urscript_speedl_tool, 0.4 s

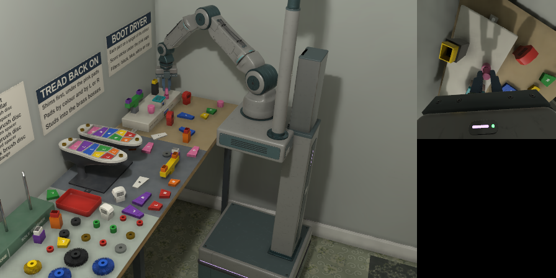R -193 1065 2248, -1 100 0, 99 1 16, 17. Base. Camera 1174, 2 52 85, 100 -3 0

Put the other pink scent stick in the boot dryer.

speedl(in_tool([0.001, 0.000, 0.036, 0.00, 0.00, 0.00]), a=5)
rq_move(228)
set_base([0.000, 0.000, 0.000])
